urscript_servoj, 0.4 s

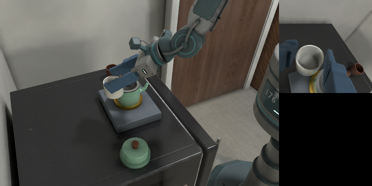R joints 5 40 118 -143 38 -22, 676 -149 180, 71 -43 -55, -47 -88 9, 58. Torso joints 287. Base. Camera 792 487 635, -23 -74 -64, -96 29 0
servoj([0.0881, 0.6918, 2.0611, -2.4911, 0.6557, -0.3845])
rq_move(90)
set_torso([0.287])
set_base([0.000, 0.000, 0.0000])

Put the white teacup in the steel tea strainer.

servoj([0.1656, 0.6324, 2.1823, -2.5065, 0.7097, -0.3418])
rq_move(118)
